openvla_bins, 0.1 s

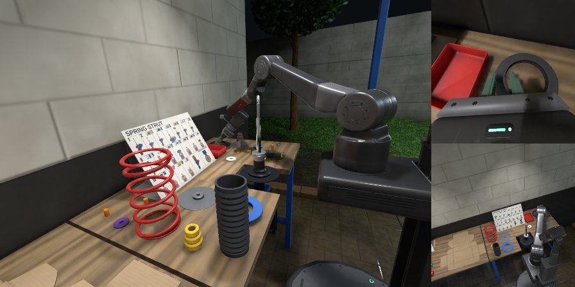R 10 -8 1295, -64 70 32, 13 -31 94, 28. Base. Camera 418, -8 -95 -30

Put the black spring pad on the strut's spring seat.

128 131 129 128 128 128 66 128 128 128
